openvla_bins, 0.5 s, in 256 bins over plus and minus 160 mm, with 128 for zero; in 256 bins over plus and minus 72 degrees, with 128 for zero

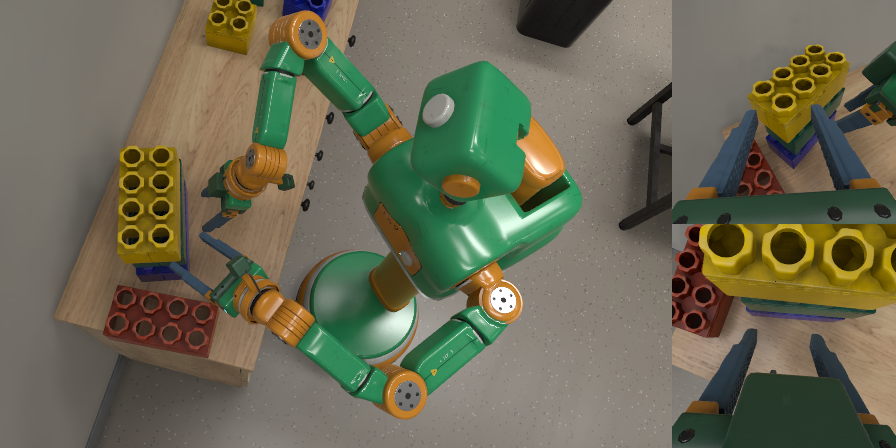R -235 -26 1109, -55 31 77, -10 -95 31, 56. L -234 49 984, -74 -41 53, 62 -71 33, 56. Camera 1285, 14 -32 -94

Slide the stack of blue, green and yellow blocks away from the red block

126 131 137 128 128 128 180 127 131 137 128 128 128 180
